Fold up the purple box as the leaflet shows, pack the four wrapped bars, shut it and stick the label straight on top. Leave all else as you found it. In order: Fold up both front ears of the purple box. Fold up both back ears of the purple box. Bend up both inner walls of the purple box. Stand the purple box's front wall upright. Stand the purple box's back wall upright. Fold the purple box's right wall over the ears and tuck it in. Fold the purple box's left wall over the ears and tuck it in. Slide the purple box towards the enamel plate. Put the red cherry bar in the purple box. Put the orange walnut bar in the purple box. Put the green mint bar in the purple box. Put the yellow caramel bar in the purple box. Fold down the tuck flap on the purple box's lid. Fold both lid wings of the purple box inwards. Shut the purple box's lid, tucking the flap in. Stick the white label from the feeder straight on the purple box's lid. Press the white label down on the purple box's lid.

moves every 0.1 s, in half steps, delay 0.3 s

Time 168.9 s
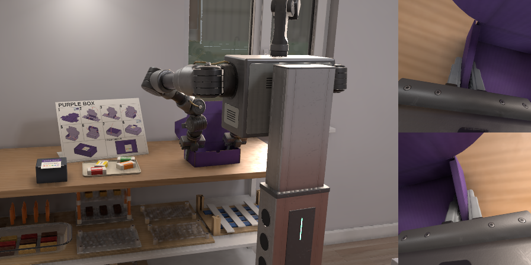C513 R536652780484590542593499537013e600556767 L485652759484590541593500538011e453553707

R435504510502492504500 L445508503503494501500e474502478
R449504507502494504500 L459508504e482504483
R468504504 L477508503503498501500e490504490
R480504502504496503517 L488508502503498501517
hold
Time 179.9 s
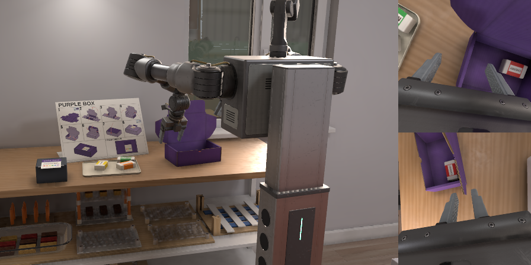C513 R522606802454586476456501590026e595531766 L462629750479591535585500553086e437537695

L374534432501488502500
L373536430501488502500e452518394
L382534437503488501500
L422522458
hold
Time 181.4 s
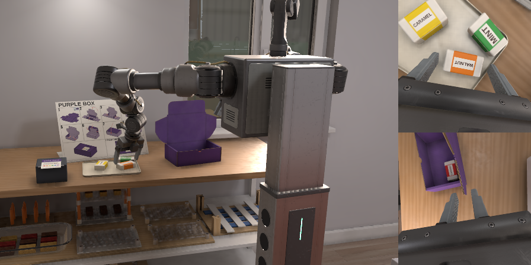C513 R522606802454586477456501590026e595530766 L418647725473591533577499564096e415547655

hold
L500500500
hold
hold
L500498500
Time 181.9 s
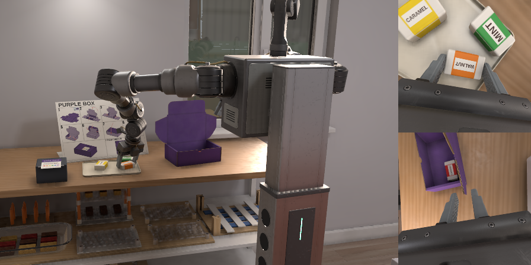C513 R522606802454586477456501590026e595530766 L418651725473591533577499564069e416550657

L500490500
L500474500
L514450508e497468504
L537422521500502500500e501454518
L568418538500506500500e511456542
L596440555502510499500e523468567
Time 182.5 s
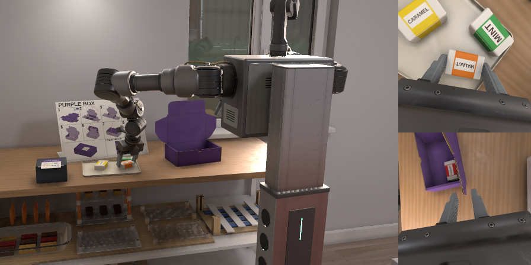C513 R522606802454586476456501590026e595530766 L417649725473591533577499564067e415549656

L613460561502514499500
L615462565500514500500
L612456564500514500500
L615456565500514500500
L616468562498514501500e570474596
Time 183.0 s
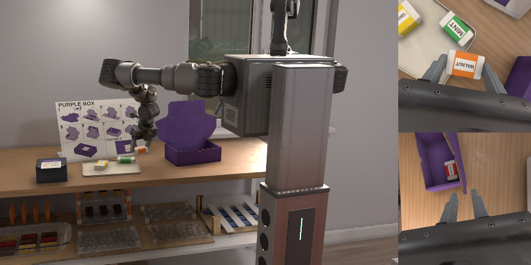C513 R522606802454586477456501590026e595530766 L435634735476590535580498559067e419541668

L618484566498514501500e580482598
L618502566498512501500
L619514568500510500500
L594518551
L548510526
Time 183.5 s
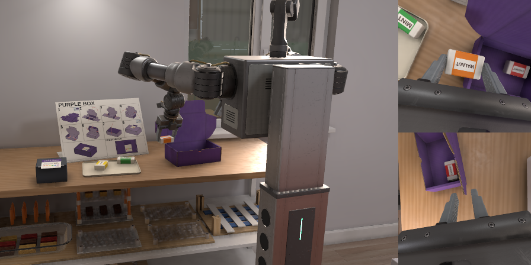C513 R522606802454586476456501590026e595531766 L463626751480591537587499549067e435535691

L513502507
hold
hold
hold
hold
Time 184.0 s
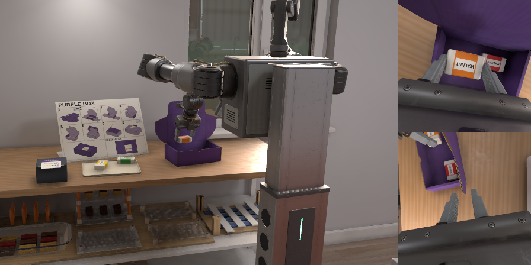C513 R522606802454586476456501590026e595531766 L481629762481591538589500546067e449538705

L493540513
L487580523
L489598517
L494584510501502502500e515552506
L498564501
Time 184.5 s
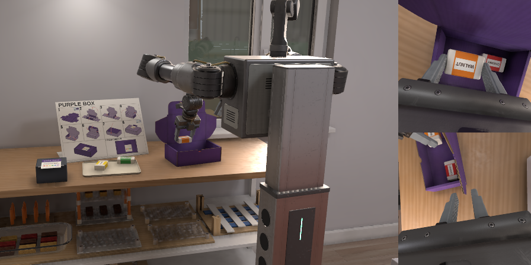C513 R522606802454586476456501590026e595531766 L481631763481590538589499546067e449540705

L502546499
L501526497
L499512498500500500519
L498502501
L500498500
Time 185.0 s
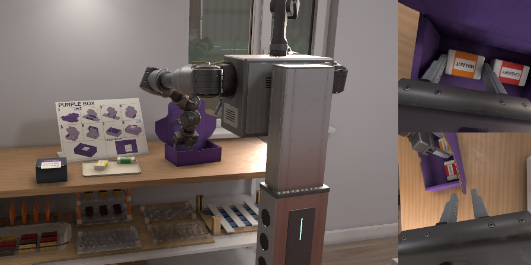C513 R522606802454586476456501590026e595530766 L479650765481590538589500545067e452553706

L502494499
L502484499
L502444495
L499404489
L482390480502504499500
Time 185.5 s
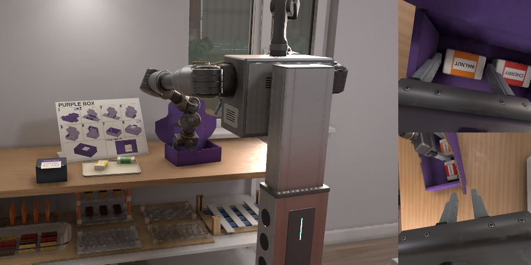C513 R522606802454586476456501590026e595530766 L479651765481590538589500545086e452554706

L456408469503508501500
L421450463504514500500e417460431
L396494459504518500500e407488409
L381518457503518501500
L381520460503518501510
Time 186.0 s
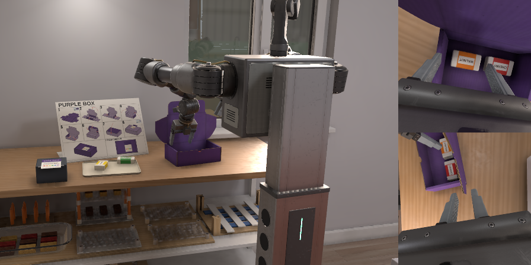C513 R522606802454586476456501590026e595530766 L476632762482590540590499543086e444541702

L381514465501520502500
L379514466500520500500
L377516471498520501500e455506417
L377522476497518499500e472504436
L378526480496518500500
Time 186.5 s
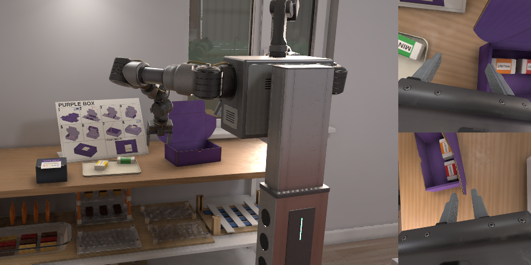C513 R522606802454586476456501590026e595531766 L448633752488589544596499528086e424541677

L387526480496516500500
L427516487496512500500
L469506494
hold
hold
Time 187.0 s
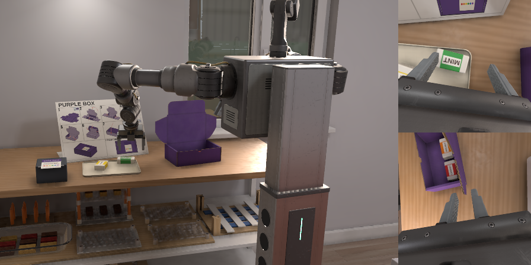C513 R522606802454586477456501590026e595531766 L418638745495590543599499513096e417543662

L503500501
hold
hold
L500500500
hold
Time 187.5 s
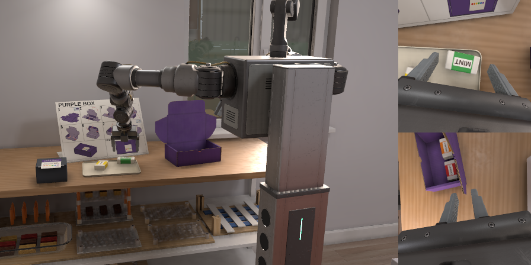C513 R522606802454586476456501590026e595531766 L415639745496591542599500510096e417544662

L500500500
hold
hold
L500528500
L500554500
L501564497
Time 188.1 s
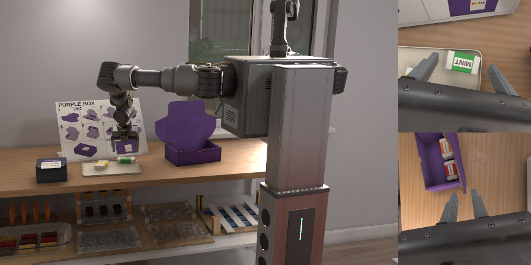C513 R522606802454586476456501590026e595531766 L414640744496591542599500510096e417544662

L500548500502500499479
L499528498
L502512499501500502471
hold
hold
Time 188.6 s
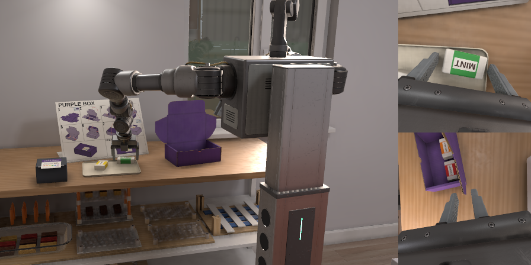C513 R522606802454586476456501590026e595531766 L414651744497591542599499510095e418550664

L500500500
hold
L500500500499500498497
L500496500
L500482500500500500500
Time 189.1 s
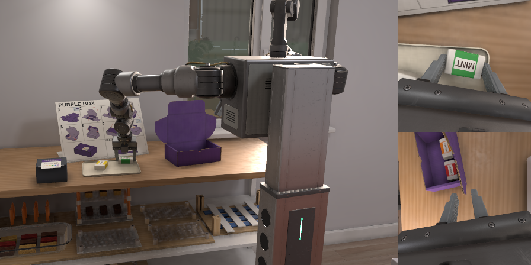C513 R522606802454586476456501590026e595531766 L414651744496590543599500510068e418551664

L504464500
L524434503500498500500e493456488
L552416504500496500500e494444494
L556432506500496500500
L535472501
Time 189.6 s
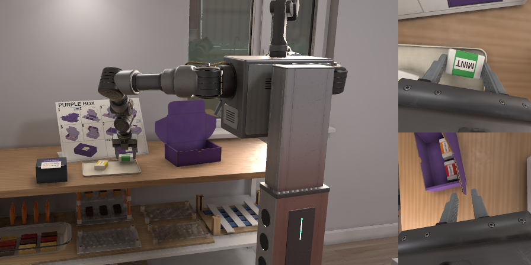C513 R522606802454586476456501590026e595531766 L415647744496590542599500510066e418549664

L510496501
hold
hold
hold
hold
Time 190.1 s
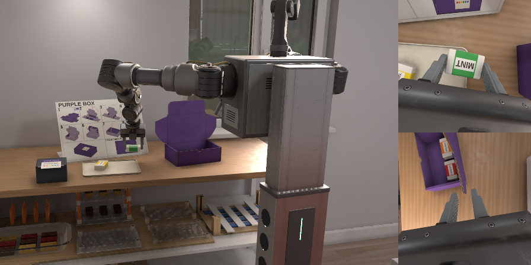C513 R522606802454586476456501590026e595531766 L423637745495591542599500512066e417542663

hold
hold
hold
hold
hold
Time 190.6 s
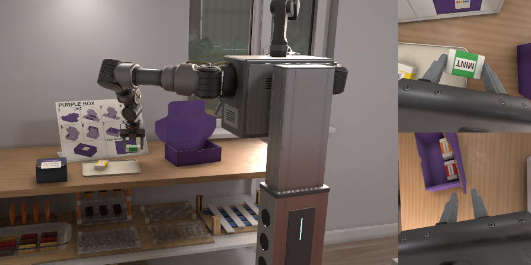C513 R522606802454586476456501590026e595531766 L423637745495591542599500512066e417542663

L554478507500492500500
L605458513500484500500
L641446521502482499500
L644452522499482498500e543470584
L645460524499482498500e559470600
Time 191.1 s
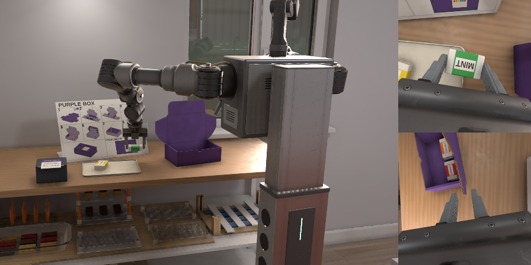C513 R521606802455586476456501590026e595531766 L429634746494590542599499516066e418541664

L642470527500482500500e577470613
L642484532500482500500
L644496538498482501500
L644508538498482501500
L645516537498482501500
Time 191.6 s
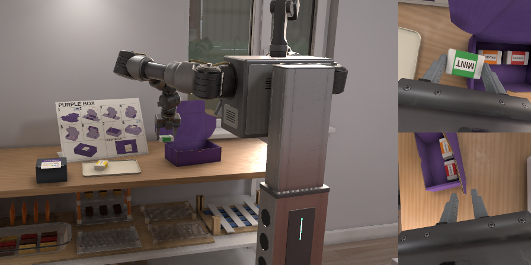C513 R522606802454586476456501590026e595531766 L464625752488590541595499531066e429534684

L643518536500486500500e641514592
L634518534500490500500
L589512522
hold
L500498500
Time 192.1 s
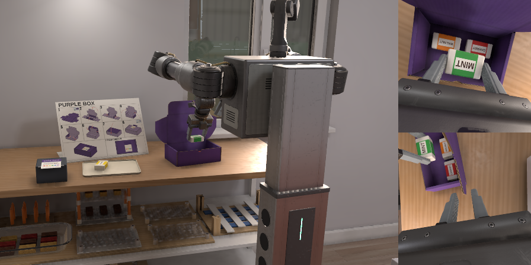C513 R522606802454586476456501590026e595531766 L499627762482591538590500544066e459536712

hold
hold
hold
hold
L503498501
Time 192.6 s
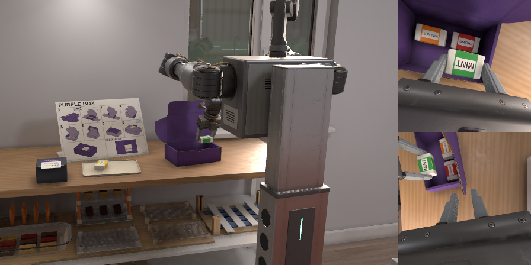C513 R521606802455586476456501590026e595531766 L506629764481591538589500545066e471537717

L501498502
hold
L500498500
hold
hold
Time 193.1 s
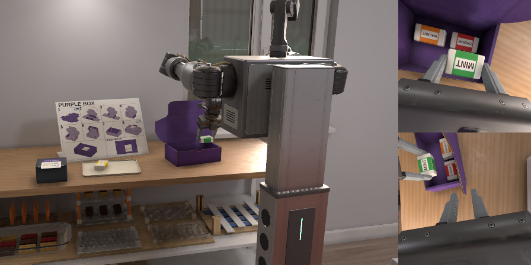C513 R522606802454586476456501590026e595531766 L507628764481591538589500545066e471537717

hold
L497544499
L496584497
L497604495
L499584498
L499566498
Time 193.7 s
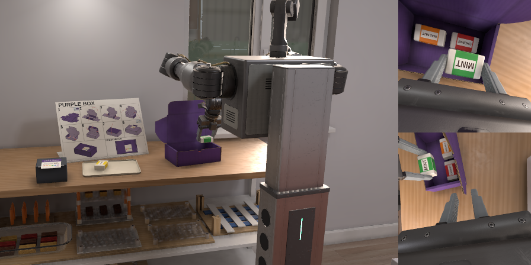C513 R522606802454586476456501590026e595531766 L507630765481591538589500545066e471538718

L502546499
L502526499
L502512499500500500520
L500500500
hold
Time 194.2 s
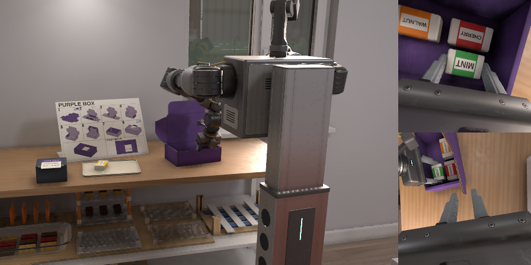C513 R522606802454586476456501590026e595531766 L506650764481591538589500545066e472554717

L500494500e504488503
L499482498
L502438495
L500394487
L473380480
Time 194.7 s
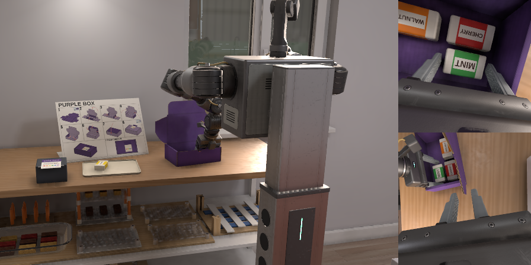C513 R522606802454586476456501590026e595531766 L507651764481591537589500545086e473554717

L438400470500496500500
L398442462497484499500
L371478456494472497500e408474448
L359500454493462495500e406488440
L360504456495460496500e410494435
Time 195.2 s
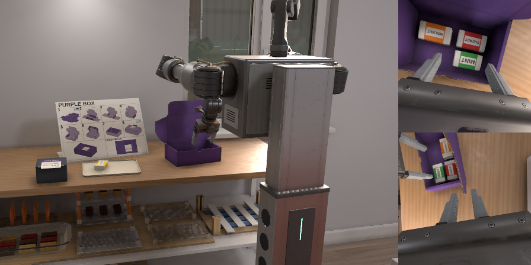C513 R522606802454586476456501590026e595531766 L502630760481591538589500545086e465538715

L360506456496460497500e419498435
L360508456496460500500
L362512455496460500500
L362514455497460499500
L362520456498460501500
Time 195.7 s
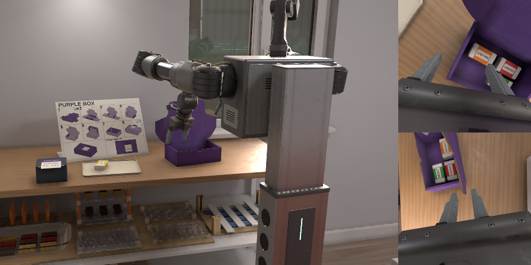C513 R522606802454586476456501590026e595531766 L469628749475593528572499569086e443535700

L362522456499460503509
L364524455499460503500e461514446
L364524455500460504500e468514454
L364522455501460506500e474514457
Re500500500 L364522455502460508500e476518461
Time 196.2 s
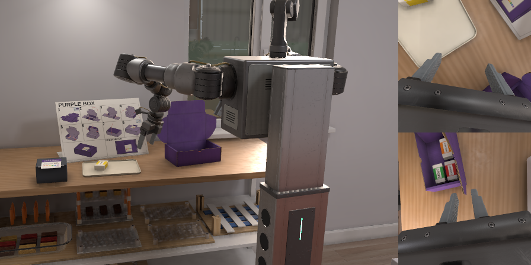C513 R522606802454586477456501590026e595531766 L434632738467593515544501590086e428538683

L363520454504460507500e482516467
Re499496498 L371516456504464507500e487518475
L417510472503478505500
L467504489502490504500
hold
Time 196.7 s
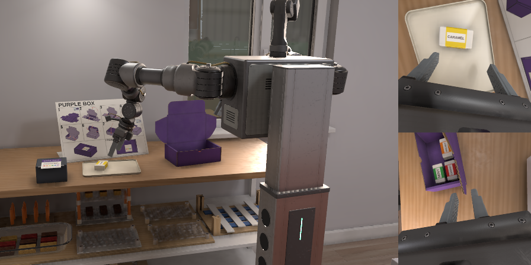C513 R522606802454586477456501590026e595530766 L400638726460592503511501599095e422542673

hold
hold
hold
hold
L498500501
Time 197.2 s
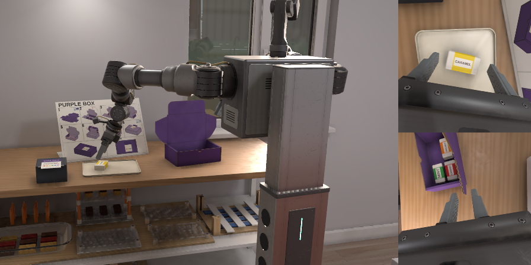C513 R522606802454586476456501590026e595530766 L390639722458591500501500600095e421544671

hold
L500500500
hold
hold
L500528500500502500500
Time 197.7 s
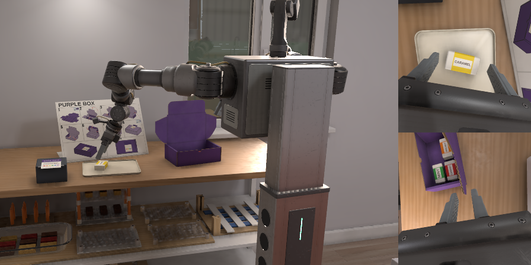C513 R522606802454586476456501590026e595530766 L390639722458591500501500600095e421544671

L500554500500504500500
L501562497
L499548498500502500479
L500528500500500500500
L502514499500500500471
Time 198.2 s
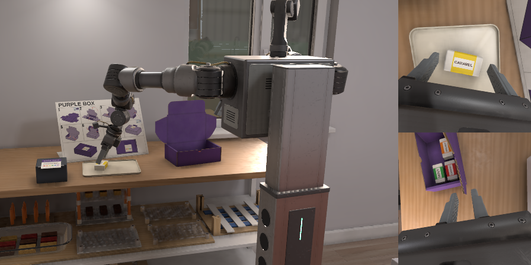C513 R522606802454586477456501590026e595530766 L390646722458591501502500600095e421547672

hold
L500500500
hold
hold
L500498500
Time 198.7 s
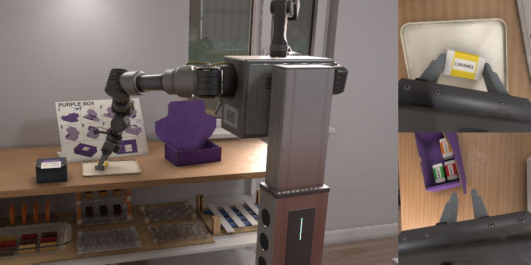C513 R522606802454586477456501590026e595530766 L390651722458591501503500600070e422551673

L502496499
L502482499
L505464502
L525438509500504500500
L557424517499510498500
L590440528499524494500e501452506
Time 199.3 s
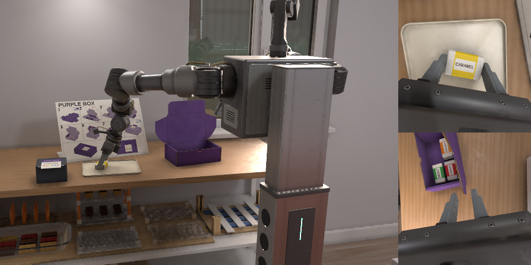C513 R522606802454586476456501590026e595531766 L390650722458591501503500600067e422551673

L616468537498538492500
L628482539498548492500
L628476539498550492500
L628468539501550493500
L627464538502548495500
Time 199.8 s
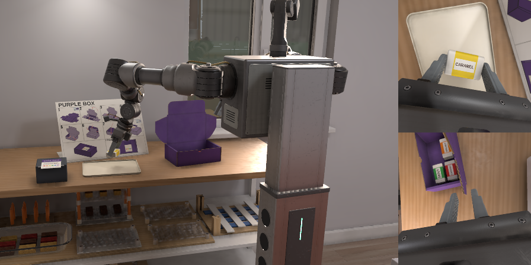C513 R522606802454586476456501590026e595530766 L405637728461592507518500598067e422541673

L627464538502548499500e527476542
L627466538503550501500e533476548
L628474539503550501500e541476555
L628482539504548503500
L628492539505548504500
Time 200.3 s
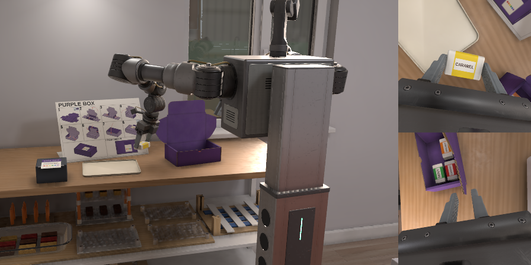C513 R522606802454586476456501590026e595530766 L437630737471593521556499583067e426536680

L628500539506546506500
L627510540503534505500
L620518537502520504500
L580514525
hold
